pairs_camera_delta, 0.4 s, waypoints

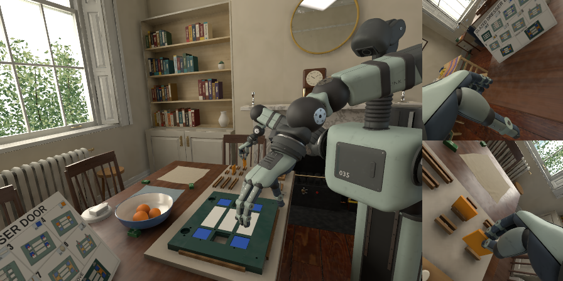R 208 114 1398, 9 97 22, -91 -1 42, 0, tips 13 34 103, 19 44 105, 6 45 105, -8 34 51. L 99 135 435, 6 97 23, 90 -15 42, 81, tips 13 10 103, 18 -89 104, 3 -89 105, -11 -90 102. Base. Camera 539, -6 -97 -23

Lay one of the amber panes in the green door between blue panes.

R: position x=-30 y=+14 z=-96 rotation rx=-1.8 ry=+1.6 rz=-6.4 thumb thumb_x=+7 thumb_y=+39 thumb_z=-29 index index_x=-5 index_y=-21 index_z=-12 middle middle_x=-3 middle_y=-20 middle_z=-14 ring ring_x=+0 ring_y=+1 ring_z=-3 | L: position x=-1 y=+1 z=+0 rotation rx=+0.1 ry=+0.0 rz=+0.0 | base forward=+0 left=+0 turn_left=+0.0
